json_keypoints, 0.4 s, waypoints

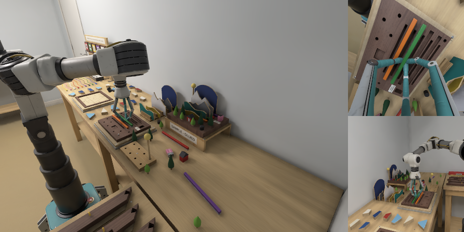R 395 -135 48, -1 3 -100, 100 -3 -1, 5, tips 0 -17 199, 6 2 198, -4 2 198. Base. Camera 31 -996 554, 56 67 -48, 76 -65 -2
{"arm": {"points": [395.6, -138.7, 168.0, 382.5, -135.1, 48.2, 407.4, -135.8, 48.0], "thumb": [0.0, -16.6, 198.7], "index": [5.6, 1.6, 197.9], "middle": [-3.8, 1.8, 197.7]}, "base": [0.0, 0.0, 0.000]}

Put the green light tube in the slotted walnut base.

{"arm": {"points": [395.2, -139.6, 178.7, 381.5, -136.0, 58.8, 407.5, -136.8, 58.6], "thumb": [-1.0, 3.6, 191.6], "index": [-0.8, -10.2, 192.9], "middle": [6.3, -13.3, 190.6]}, "base": [0.1, -0.2, 0.000]}
